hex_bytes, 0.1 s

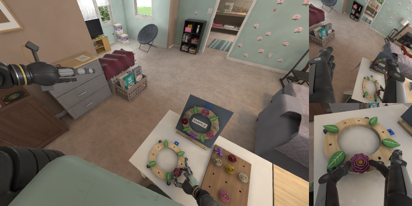R 154 822 148, -40 65 65, 80 -11 60, 41, tips 0 -31 144, 23 84 143, 0 28 146, -23 78 145. L -304 245 395, 50 43 76, 86 -34 -37, 126, tips 0 76 145, 23 -74 147, 0 -74 147, -23 -74 147. Base. Camera 861, 0 73 68, 100 0 0

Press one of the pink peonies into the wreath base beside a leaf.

7CD7F482C800800800CAC800800800800800800800800800800800800800800800800800800000800800800800800800800800800800800800800800800
